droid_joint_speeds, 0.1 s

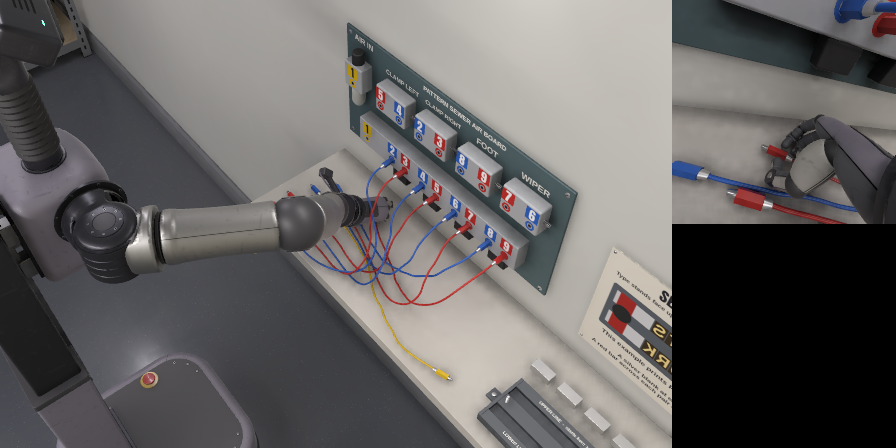R joints 90 32 44 83 17 30 -23, 613 -114 -2, 26 46 -85, 87 -49 0, 8, tips 14 24 90, 15 54 92, 5 36 63, -8 34 56. Torso joints 775. Base. Camera -62 -953 1269, 36 52 -77, 80 -60 -4

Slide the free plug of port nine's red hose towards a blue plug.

[0.00, 0.00, 0.00, 0.00, 0.00, 0.00, 0.00, 0.94, 0.000, 0.040, -0.001, 0.000, -0.039, 0.002, 0.000, 0.000, 0.000, 0.000, 0.000, 0.000, 0.000, 0.000, 0.000, 0.00]
